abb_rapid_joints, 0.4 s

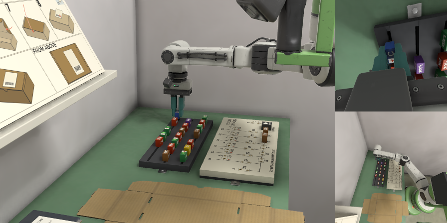R joints 68 80 -87 61 80 -88 83, 816 -465 26, 0 0 -100, -100 -1 0, 15. Torso joints 369. Base. Camera 439 1061 530, 25 -92 -30, -96 -26 0
MoveAbsJ [68.0,79.9,-87.3,61.4,79.6,-87.5,82.7], vmax, fine, tool0;
g_MoveTo 14.6;
Set_torso [368.9];
Set_base [0.0,0.0,0.0];

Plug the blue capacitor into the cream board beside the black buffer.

MoveAbsJ [77.9,83.0,-87.4,75.6,82.2,-90.7,71.7], vmax, fine, tool0;
g_MoveTo 0.0;
